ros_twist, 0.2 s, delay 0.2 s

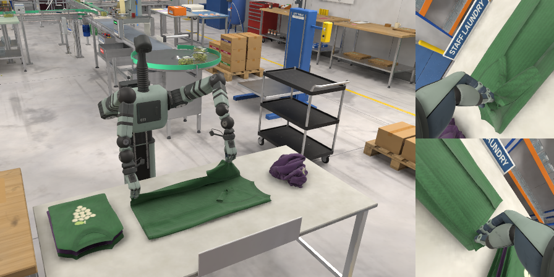R 524 -229 874, -15 -1 -99, 99 1 -15, 0, tips 13 32 105, 18 44 106, 5 43 106, -10 39 102. L 560 271 968, -29 3 -96, -95 9 29, 0, tips 13 -36 105, 18 -41 105, 7 -44 107, -10 -38 102. Base. Camera 2031 -679 1925, -79 44 -43, 48 88 2

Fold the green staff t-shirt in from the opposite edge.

right_twist: {linear: {x: 0.045, y: -0.002, z: -0.010}, angular: {x: -0.01, y: 0.08, z: 0.00}}
right_gripper: {position: 0.000}
right_thumb: {thumb_x: 0.000, thumb_y: 0.000, thumb_z: 0.000}
right_index: {index_x: 0.000, index_y: 0.000, index_z: 0.000}
right_middle: {middle_x: 0.000, middle_y: 0.000, middle_z: 0.000}
right_ring: {ring_x: 0.000, ring_y: 0.000, ring_z: 0.000}
left_twist: {linear: {x: 0.128, y: -0.005, z: -0.038}, angular: {x: 0.00, y: -0.05, z: 0.05}}
left_gripper: {position: 0.000}
left_thumb: {thumb_x: 0.000, thumb_y: 0.000, thumb_z: 0.000}
left_index: {index_x: 0.000, index_y: 0.000, index_z: 0.000}
left_middle: {middle_x: 0.000, middle_y: 0.000, middle_z: 0.000}
left_ring: {ring_x: 0.000, ring_y: 0.000, ring_z: 0.000}
cmd_vel: {linear: {x: 0.000, y: 0.000}, angular: {z: 0.00}}
